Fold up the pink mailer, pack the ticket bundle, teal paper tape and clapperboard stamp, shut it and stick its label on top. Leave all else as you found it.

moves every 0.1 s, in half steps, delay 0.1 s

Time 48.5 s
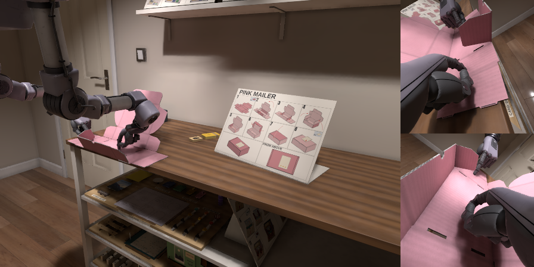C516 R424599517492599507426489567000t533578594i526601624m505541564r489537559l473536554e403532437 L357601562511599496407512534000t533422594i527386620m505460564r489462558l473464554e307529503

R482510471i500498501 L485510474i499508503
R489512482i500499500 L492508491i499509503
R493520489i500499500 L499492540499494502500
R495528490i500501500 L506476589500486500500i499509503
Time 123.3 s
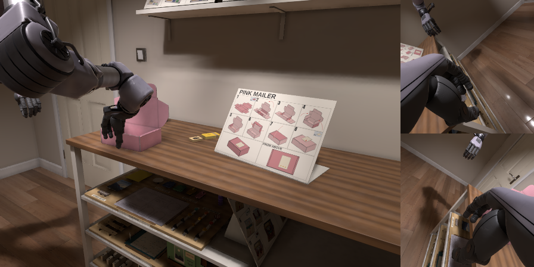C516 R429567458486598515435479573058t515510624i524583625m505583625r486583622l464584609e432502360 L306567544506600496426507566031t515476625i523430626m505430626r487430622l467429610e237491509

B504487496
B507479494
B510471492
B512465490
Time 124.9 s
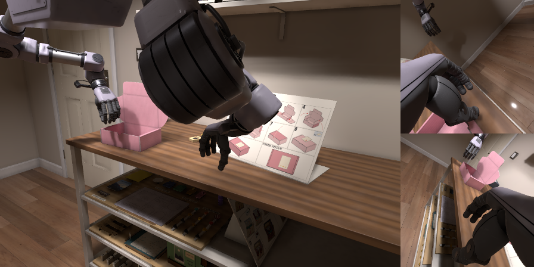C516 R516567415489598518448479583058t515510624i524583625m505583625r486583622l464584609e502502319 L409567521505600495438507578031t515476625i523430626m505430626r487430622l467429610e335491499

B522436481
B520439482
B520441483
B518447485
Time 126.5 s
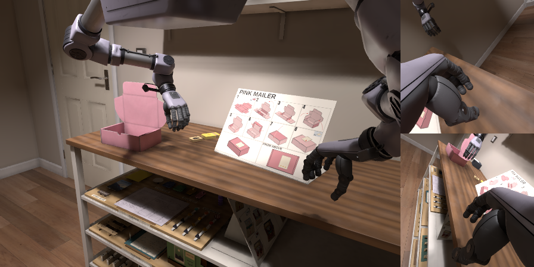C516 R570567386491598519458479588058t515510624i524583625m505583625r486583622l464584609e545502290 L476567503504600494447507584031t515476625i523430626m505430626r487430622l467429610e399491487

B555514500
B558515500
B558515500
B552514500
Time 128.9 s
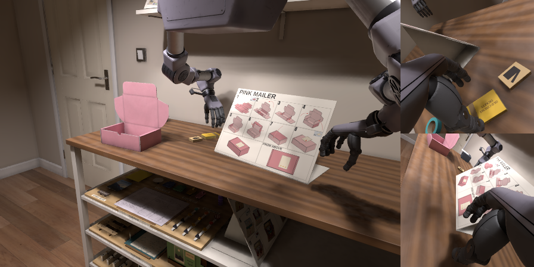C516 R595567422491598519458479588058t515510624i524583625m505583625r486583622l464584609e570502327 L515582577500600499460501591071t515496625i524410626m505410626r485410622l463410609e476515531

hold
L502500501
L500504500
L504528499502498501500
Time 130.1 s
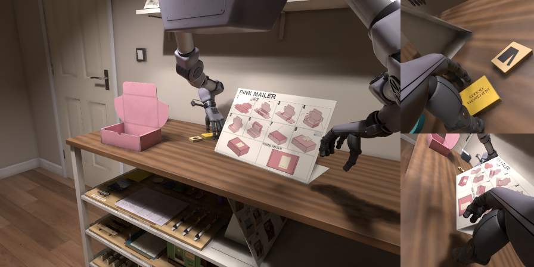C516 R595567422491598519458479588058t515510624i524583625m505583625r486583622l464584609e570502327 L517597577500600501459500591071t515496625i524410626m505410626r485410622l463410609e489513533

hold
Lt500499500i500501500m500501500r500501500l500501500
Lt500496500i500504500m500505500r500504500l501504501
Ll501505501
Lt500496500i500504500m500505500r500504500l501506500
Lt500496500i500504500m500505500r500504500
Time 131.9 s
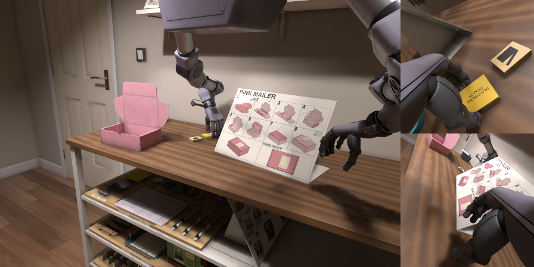C516 R595567422491598519458479588058t515510624i524583625m505583625r486583622l464584609e570502327 L516597577500600501459499591046t515486624i523424625m505424625r487426622l467429609e489513533

hold
hold
L499466497
L495434490
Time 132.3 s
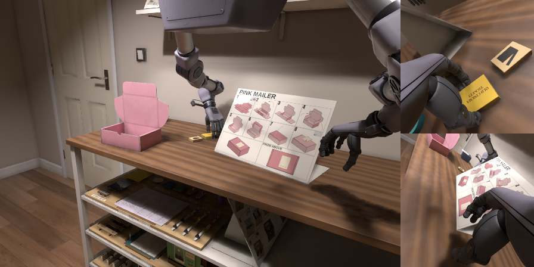C516 R595567422491598519458479588058t515510624i524583625m505583625r486583622l464584609e570502327 L516597577500600501459499591045t515485624i523425625m505425625r487425622l467430609e489513533

L480428466
L471438440
L463446420
L458450412
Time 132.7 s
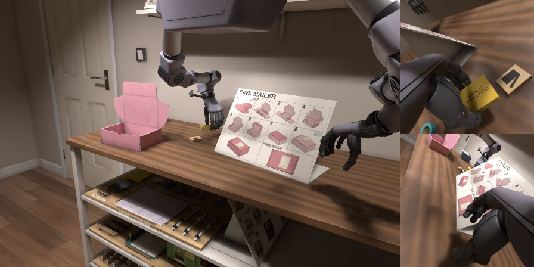C516 R595567422490598519458479588058t515510624i524583625m505583625r486583622l464584609e570502327 L513583570500600502459498591045t515485624i523425625m505425625r487425622l467430609e468517526

L453456406
L452466404
L449476399
L447486398
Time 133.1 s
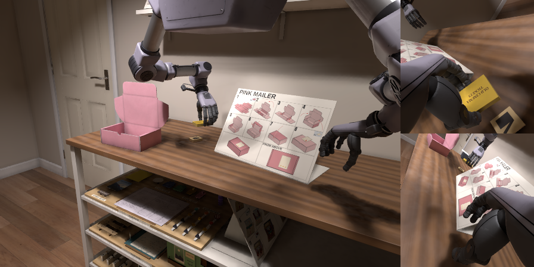C516 R595567422490598519458479588058t515510624i524583625m505583625r486583622l464584609e570502327 L504574551500600502459498591045t515485624i523425625m505425625r487425622l467430609e440511520

L445492398
L445496398
L445498398
L445500400
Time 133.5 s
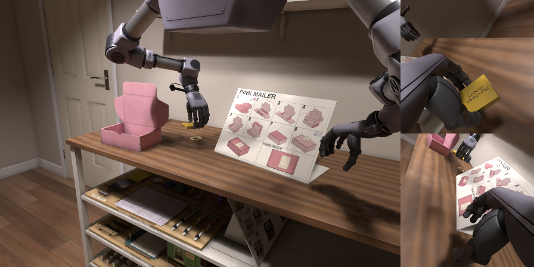C516 R595567422490598519458479588058t515510624i524583625m505583625r486583622l464584609e570502327 L493572529500600502459498591045t515485624i523425625m505425625r487425622l467430609e420492518

L461500428
L484500467
hold
L502500501498500499500
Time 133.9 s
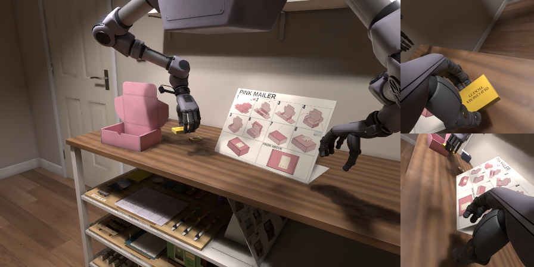C516 R594567422490598519458479588058t515510624i524583625m505583625r486583622l464584609e570502327 L485572514500600501459499591045t515485624i523425625m505425625r487425622l467430609e413479519

hold
hold
B497502505
B490508516
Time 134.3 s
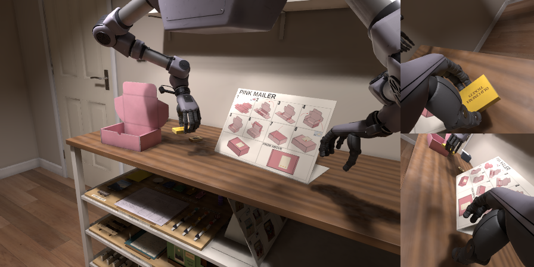C516 R595567422491598519458479588058t515510624i524583625m505583625r486583622l464584609e570502327 L485572514500600500459500591045t515485624i523425625m505425625r487425622l467430609e413480519

L496500501 B481516531
B472524544
B465529556
B459534566
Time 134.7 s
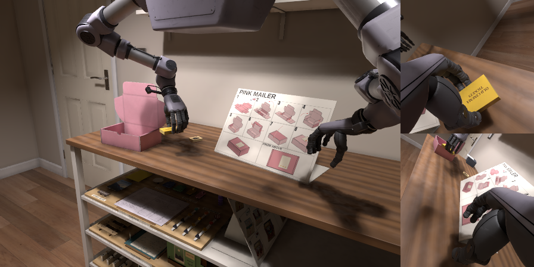C516 R586567429489598518451479584058t515510624i524583625m505583625r486583622l464584609e569502332 L469572512500600501452500588045t515485624i523425625m505425625r487425622l467430609e397479511

B456536571
B454537573
B453536574
B456535571
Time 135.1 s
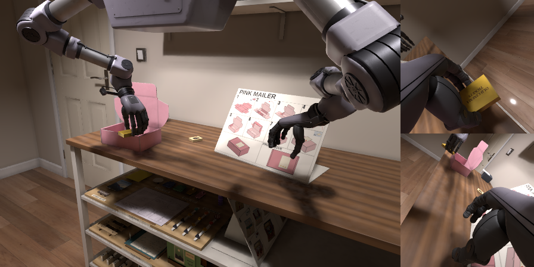C516 R560567443486598515434479572058t515510624i524583625m505583625r486583622l464584609e563502345 L428572500500600501435500576045t515485624i523425625m505425625r487425622l467430609e358479484

B460532564
B467527553
B475521541
B483514528
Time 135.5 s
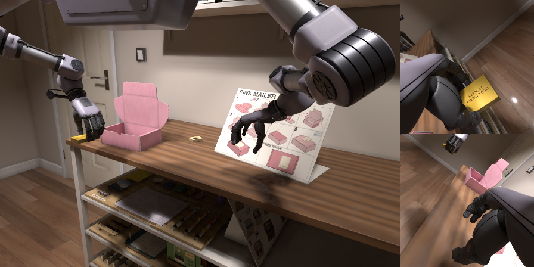C516 R534567450483598512422479559058t515510624i524583625m505583625r486583622l464584609e556502355 L394572481500600501421500562045t515485624i523425625m505425625r487425622l467430609e328479453

B493506512
hold
hold
hold
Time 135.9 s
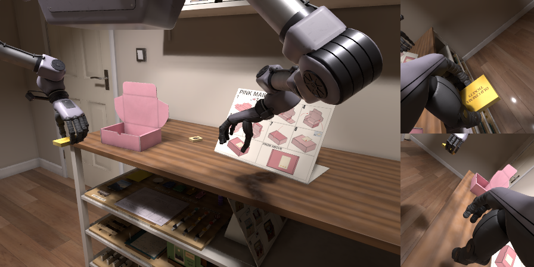C516 R527567451483598511419479554058t515510624i524583625m505583625r486583622l464584609e554502357 L386572475500600501418500558045t515485624i523425625m505425625r487425622l467430609e321479443

hold
hold
L516502547500498500500
L532502593500496500500
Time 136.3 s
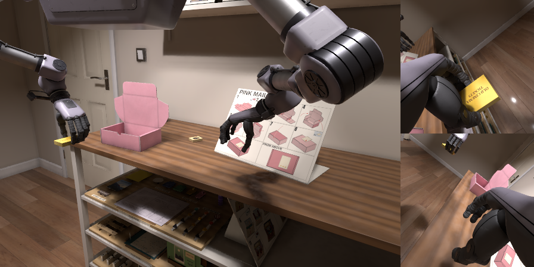C516 R528567451482598511419479555058t515510624i524583625m505583625r486583622l464584609e554502357 L386572476500600501418500558045t515485624i523425625m505425625r487425622l467430609e321479444

L544502614500494500500
L542502615500494500500
L541502613500494500500
L543502613499494502500
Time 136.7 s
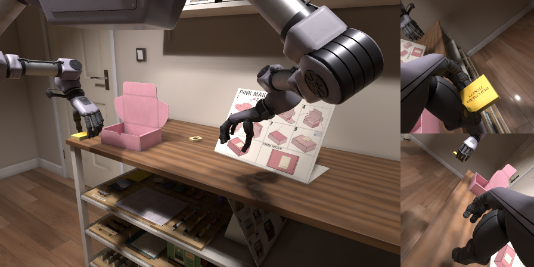C516 R527567451483598511419479555058t515510624i524583625m505583625r486583622l464584609e554502357 L393573497500600500416500555045t515485624i523425625m505425625r487425622l467430609e338506444

L543502613499494502500
L543502613502494501500
L539500612502496501500
L539502612501496503500
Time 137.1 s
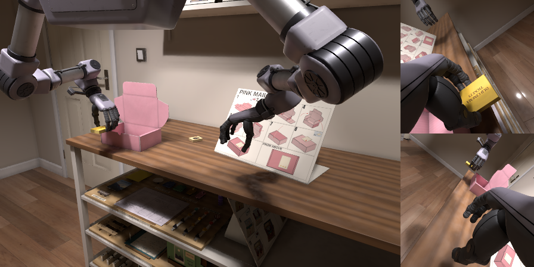C516 R527567451483598511419479555058t515510624i524583625m505583625r486583622l464584609e554502357 L402573521501600500414501551045t515485624i523425625m505425625r487425622l467430609e361522460

L539506612501494503500
L536516602502494501500
L522542573
L511568544
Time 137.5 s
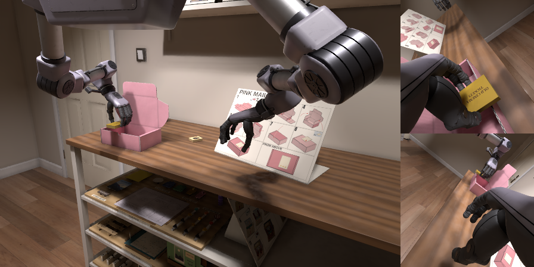C516 R527567451483598511419479555058t515510624i524583625m505583625r486583622l464584609e554502357 L411576546501600500412501548045t515485624i523425625m505425625r487425622l467430609e385521483

L501578522
L497574514
L496560507
L497544501
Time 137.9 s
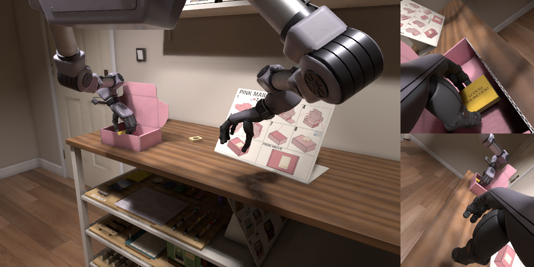C516 R527567451483598511419479555058t515510624i524583625m505583625r486583622l464584609e554502357 L411590550501600499412501548045t515485624i523425625m505425625r487425622l467430609e392518490

L500522500
L500508500
hold
hold
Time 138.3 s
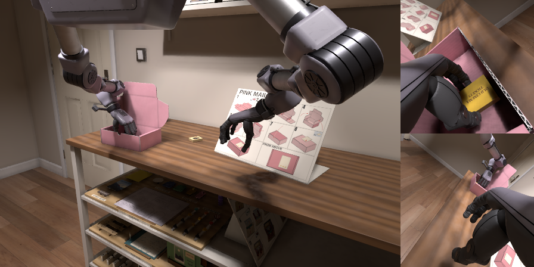C516 R527567451482598511419479555058t515510624i524583625m505583625r486583622l464584609e554502357 L411596551500600500412500548045t515485624i523425625m505425625r487425622l467430609e394517492

Lt501490499i500505500m500503500
Lt500497500i500502500m500501500r500501500
Lt500501500i500500499m500500499r500499500
Li500499500m500499500l500499500
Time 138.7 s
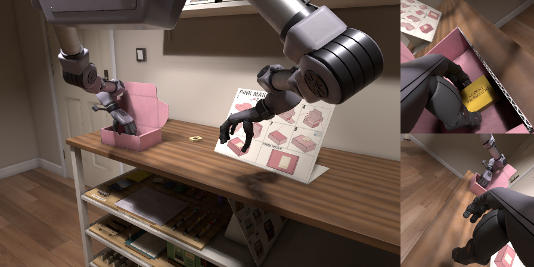C516 R527567451482598511419479555058t515510624i524583625m505583625r486583622l464584609e554502357 L411596551500600500412500548047t515486624i523424626m505424625r487425622l467430609e394517492

Li500499500r500499500l500498500
Lt500501500i500499500m500498500r500498500
Lt500503500i500497500m500497500r500497500l499496500
Lt500506500i501493500m500493500r499492500l498492500
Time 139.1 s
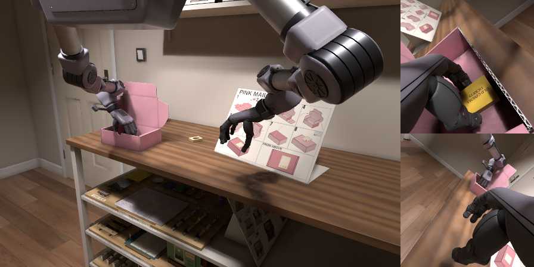C516 R527567451482598511419479555058t515510624i524583625m505583625r486583622l464584609e554502357 L411596551500600500412500548050t515488624i523423625m505423625r487423622l467428609e394517492

Lt500504500m500493500r499492500l498492500
Lt500502500l498492500
Li500498500
Ll499496500
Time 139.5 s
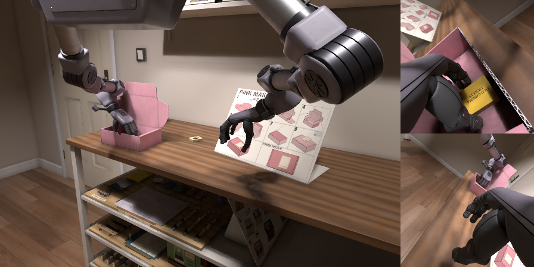C516 R527567451482598511419479555058t515510624i524583625m505583625r486583622l464584609e554502357 L411596551500600500412500548061t515492624i524416625m505415625r486415622l465418610e394517492

L500494500t500499500
L501464498
L501428496
L501402485500498500500
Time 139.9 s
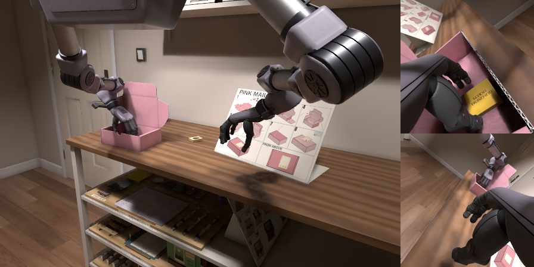C516 R527567451482598511419479555058t515510624i524583625m505583625r486583622l464584609e554502358 L411588550500600501412500548061t515491624i524415625m505415625r486415622l464415610e390519488

L504392476498496499500
L510388463499488497500
L515392454499480496500
L518394445500474494500
